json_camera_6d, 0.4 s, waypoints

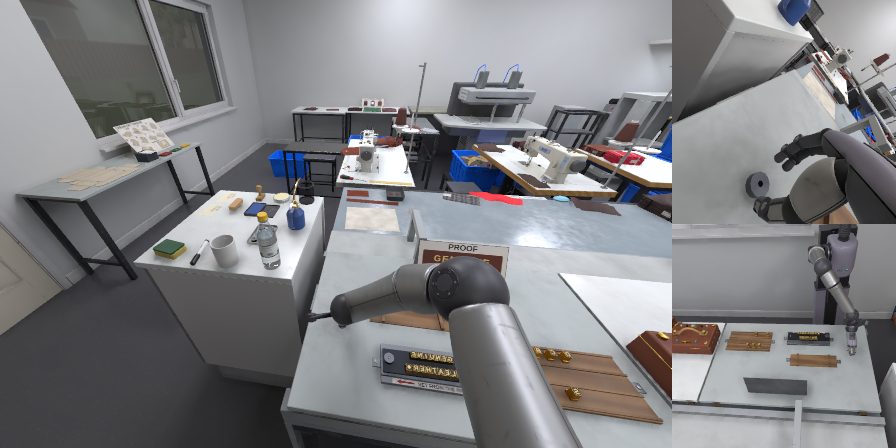R 22 283 717, 0 83 56, 14 -56 82, 39, tips 13 13 104, 20 65 105, 5 65 105, -9 34 55. Base. Camera 673, 0 -82 -57
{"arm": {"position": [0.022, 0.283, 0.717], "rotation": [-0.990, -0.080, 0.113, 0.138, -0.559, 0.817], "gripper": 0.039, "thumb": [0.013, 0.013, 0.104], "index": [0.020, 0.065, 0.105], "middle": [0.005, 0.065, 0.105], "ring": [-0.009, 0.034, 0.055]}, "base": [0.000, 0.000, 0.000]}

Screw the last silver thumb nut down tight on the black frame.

{"arm": {"position": [0.021, 0.302, 0.729], "rotation": [-0.990, -0.081, 0.112, 0.138, -0.558, 0.818], "gripper": 0.026, "thumb": [0.013, 0.020, 0.104], "index": [0.020, 0.057, 0.105], "middle": [0.005, 0.058, 0.105], "ring": [-0.009, 0.034, 0.055]}, "base": [0.000, 0.000, 0.000]}
